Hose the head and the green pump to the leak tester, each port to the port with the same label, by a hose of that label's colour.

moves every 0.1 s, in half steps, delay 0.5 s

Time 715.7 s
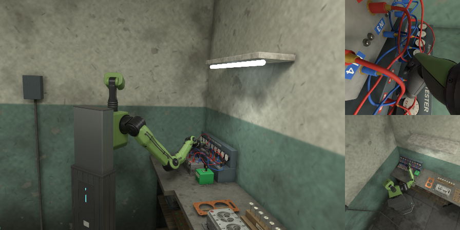C510 R579643672582555485518500598014t517527607i517568608m507544574r490540566e501637597

R513508499
R514510497499504503500
R516512496
R516512496
Rt501504499i501495500
hold
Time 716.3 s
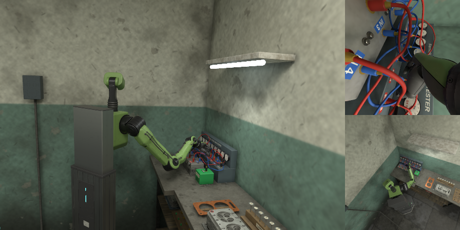C510 R580644672581556484519499598014t517527607i517568608m507544574r490540566e501637597

Rt500503500
Rt500502500i501495500
Ri501495500
R513512490494504502500t500502500i501495500
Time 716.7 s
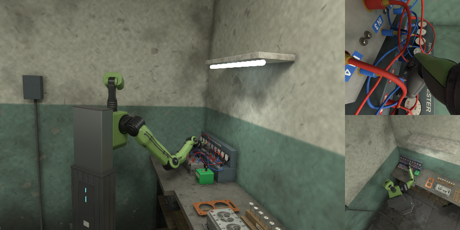C510 R581644673581557485520498598014t517527607i517568608m507544574r490540566e501637598

Rt500502500i501494499
Rt500503500
Rt500498500i501494499
hold
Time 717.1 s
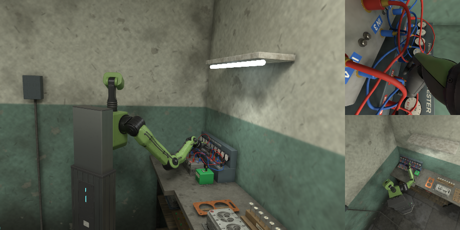C510 R581644673581557485520498598008t518531606i517564608m507544574r490540566e501637598

Ri501494500
hold
Ri501494499
Ri501493499
